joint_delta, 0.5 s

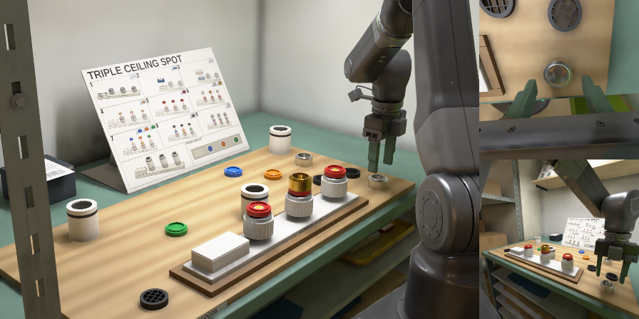R joints 34 39 88 0 53 -40, 428 -329 74, 0 0 -100, 10 -100 0, 59. Torso joints 469. Base. Camera -293 792 574, 68 -64 -36, -68 -73 1

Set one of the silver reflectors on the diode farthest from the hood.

R497525509500466503500 B500500500
